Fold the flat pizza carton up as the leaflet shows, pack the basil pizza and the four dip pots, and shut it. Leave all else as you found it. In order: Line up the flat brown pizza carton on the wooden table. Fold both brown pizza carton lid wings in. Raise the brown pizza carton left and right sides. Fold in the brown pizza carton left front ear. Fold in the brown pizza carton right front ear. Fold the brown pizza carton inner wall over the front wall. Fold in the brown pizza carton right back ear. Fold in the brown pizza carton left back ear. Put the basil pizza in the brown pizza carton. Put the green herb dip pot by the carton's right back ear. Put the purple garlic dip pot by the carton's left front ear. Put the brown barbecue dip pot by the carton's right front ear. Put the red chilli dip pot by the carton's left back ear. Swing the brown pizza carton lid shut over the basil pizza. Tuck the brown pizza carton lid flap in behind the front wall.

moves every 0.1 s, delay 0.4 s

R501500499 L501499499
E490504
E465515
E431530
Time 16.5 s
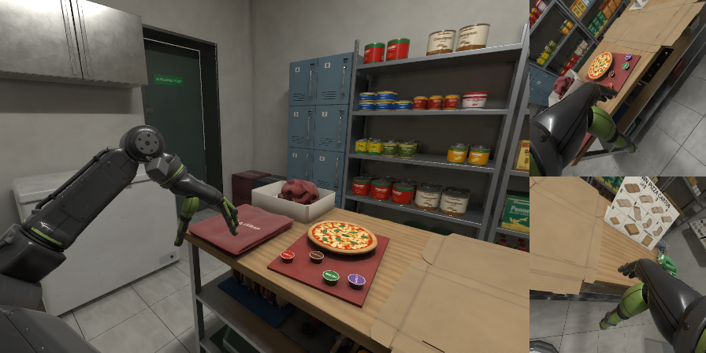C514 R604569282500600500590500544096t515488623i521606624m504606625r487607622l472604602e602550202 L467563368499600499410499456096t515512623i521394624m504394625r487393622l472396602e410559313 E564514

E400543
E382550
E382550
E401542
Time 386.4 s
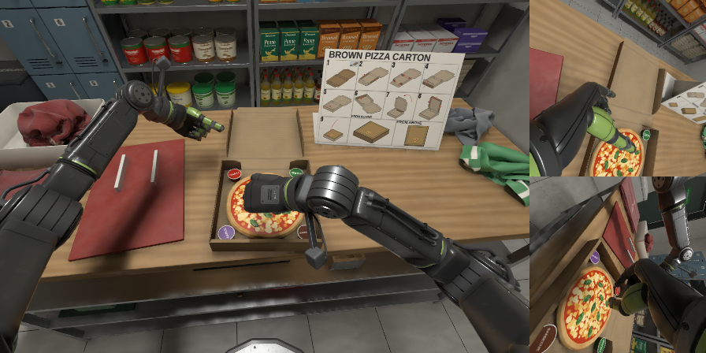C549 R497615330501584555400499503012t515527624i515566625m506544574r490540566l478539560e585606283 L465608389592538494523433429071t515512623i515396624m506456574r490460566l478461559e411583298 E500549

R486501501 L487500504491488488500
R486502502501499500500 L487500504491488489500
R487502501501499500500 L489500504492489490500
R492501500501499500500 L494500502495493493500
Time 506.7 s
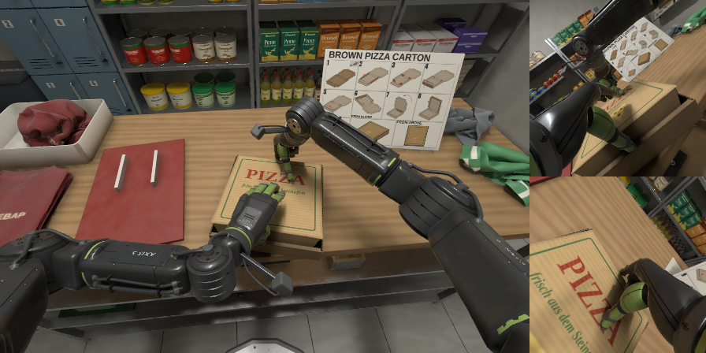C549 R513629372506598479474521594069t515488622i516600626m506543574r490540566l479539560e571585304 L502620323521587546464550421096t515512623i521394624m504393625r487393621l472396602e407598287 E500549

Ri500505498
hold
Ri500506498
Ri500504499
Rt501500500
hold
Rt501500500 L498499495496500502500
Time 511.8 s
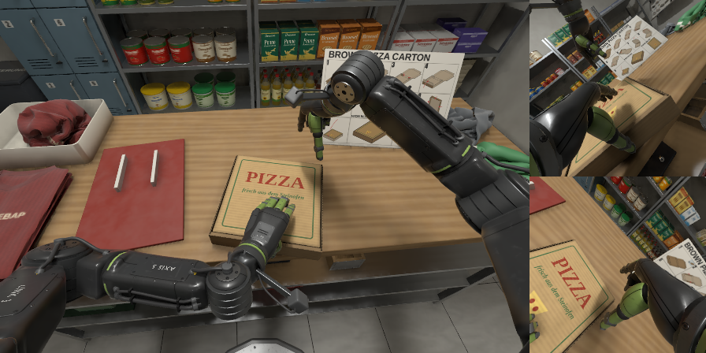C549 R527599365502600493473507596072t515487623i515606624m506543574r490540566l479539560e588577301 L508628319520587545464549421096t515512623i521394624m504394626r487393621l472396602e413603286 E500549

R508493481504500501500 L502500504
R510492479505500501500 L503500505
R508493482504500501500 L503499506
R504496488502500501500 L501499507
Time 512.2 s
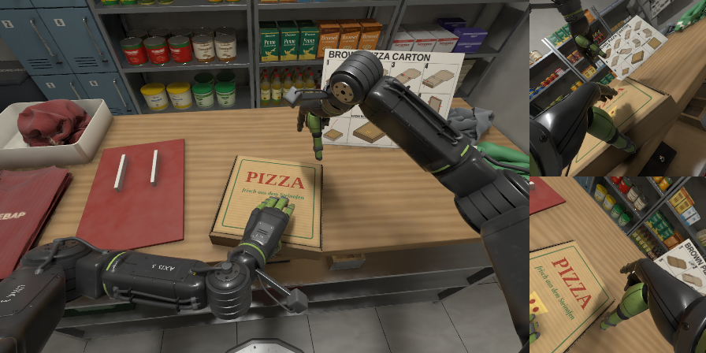C549 R527598365502600493473507596072t515487623i515606624m506543574r490540566l479539560e590577300 L508628319520587545464549421096t515512623i521394624m504394626r487393621l472396602e413603286 E500549

R501498494 L501499509
L501499510501500499500t500497501
L501499510
L500499509t499496501
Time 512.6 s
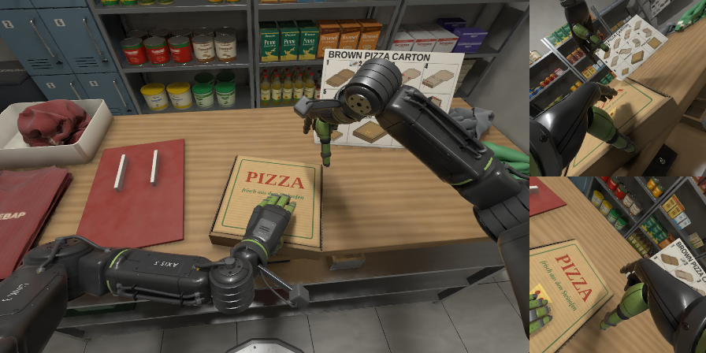C549 R530596358500600500473500596072t515487623i515606624m506543574r490540566l479539560e596578296 L509628322520587545464549421096t515514622i521394624m504394626r487393621l472396602e414603287 E500549

L501499508
L500499505t499496501
Lt499496501
hold
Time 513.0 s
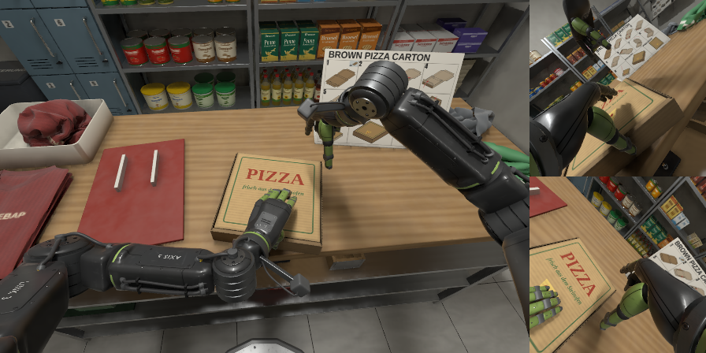C549 R530596357500600500473500596072t515487623i515606624m506543574r490540566l479539560e596578296 L510628326521587545464550421096t516515622i521394624m504394626r487393621l472396602e414602288 E500549

hold
L496488492498500501500e499493505
R500499499 L492476486496500502500e496488508
R502499496501499500500 L485472486495501503500t499500500e490484507
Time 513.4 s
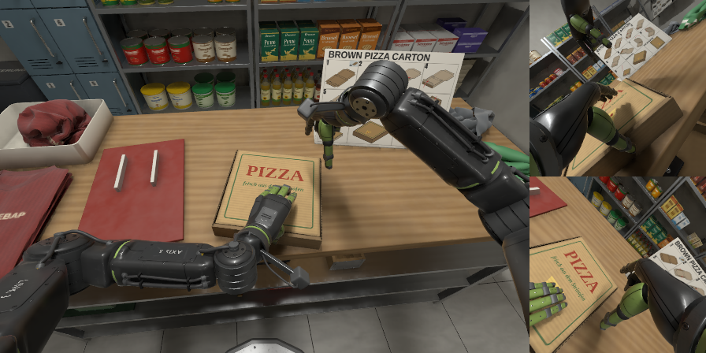C549 R530596357500600500473500596072t515487623i515606624m506543574r490540566l479539560e596578296 L510628328521587546464550421096t516513623i521394624m504394626r487393621l472396602e414602288 E500549

R505500492502498500500 L478476489495502503500t500502500e481482503
R509500487502495501500 L467479496494503503500e467475498
R513500483503493502500 L457481502494503503500e454467491
R515500480504492502500 L450482506494504504500
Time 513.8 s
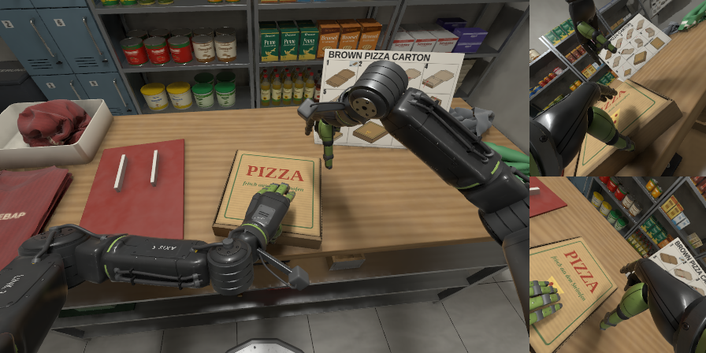C549 R531596356500600500472500596072t515487623i515606624m506543574r490540566l479539560e597579295 L506621324519589541463545419096t515510623i521394624m504394626r487393621l472396602e412598290 E500549

R517501479504492502500 L448483507494505504500
R517501479504491502500 L448484507494505503500
R517501479504491502500 L448484507494505503500
R518501479503491502500 L448484507494505504500
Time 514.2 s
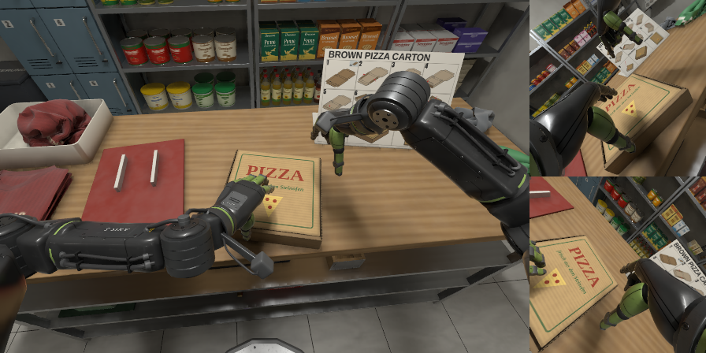C549 R536596350498600505464495593072t515487623i515606624m506543574r490540566l479539560e605580287 L489613324516593533457536417096t515512623i521394624m504394626r487393621l472396602e394584287 E500549

R518501479503492502500 L448483508493504504500
R518501479504492502500 L449483508493504503500
R516501481504492502500 L452484507494504503500
R510500488502495501500 L470490504497503502500
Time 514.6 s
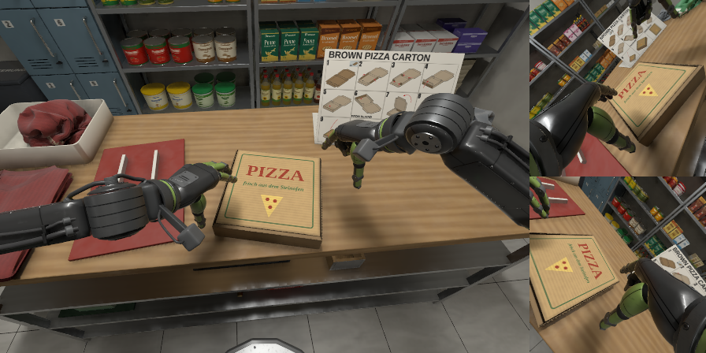C549 R543597342494599510452488587072t515487623i515606624m506543574r490540566l479539560e617579275 L467606327513596523449526418096t515512623i521394624m504394626r487393621l472396602e376567271 E500549

R503499495500498501500 L490497500
hold
R501500500 L501500499499500500500
L501499499
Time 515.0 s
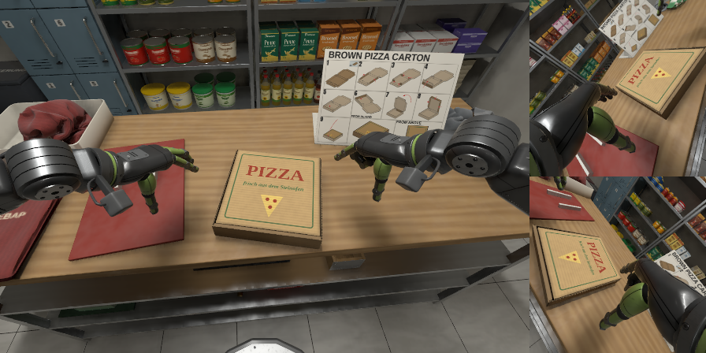C549 R549598335491598515444483581072t515487623i515606624m506543574r490540566l479539560e625574263 L448600330510598515444518419096t515512623i521394624m504394626r487393621l472396602e369558258 E500549

hold
hold
hold
hold
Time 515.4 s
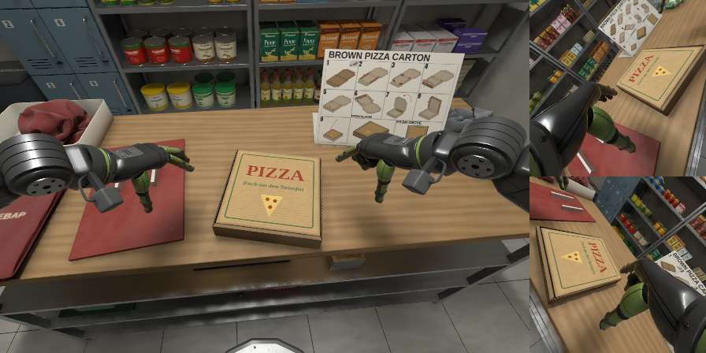C549 R550598335490599514443483581072t515487623i515606624m506543574r490540566l479539560e625574262 L448601330510599514444517419096t515512623i521394624m504394626r487393621l472396602e369558258 E500549

hold
hold
hold
hold
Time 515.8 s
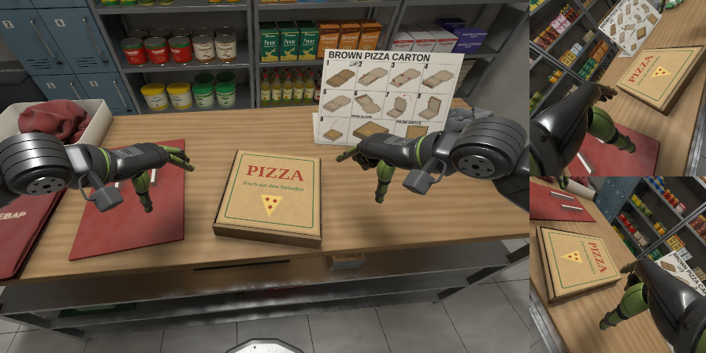C549 R550598335490599514443483581072t515487623i515606624m506543574r490540566l479539560e625574262 L448601330510599514444517419096t515512623i521394624m504394626r487393621l472396602e369558258 E500549

hold
hold
hold
hold
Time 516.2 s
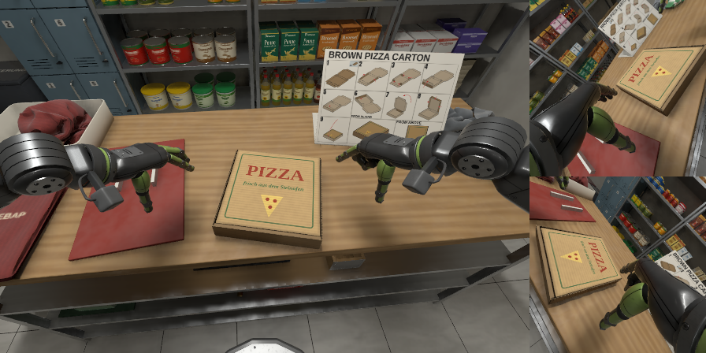C549 R550598335490599514443483581072t515487623i515606624m506543574r490540566l479539560e625574262 L448601330510599514444517419096t515512623i521394624m504394626r487393621l472396602e369558258 E500549

hold
hold
hold
hold
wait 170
done
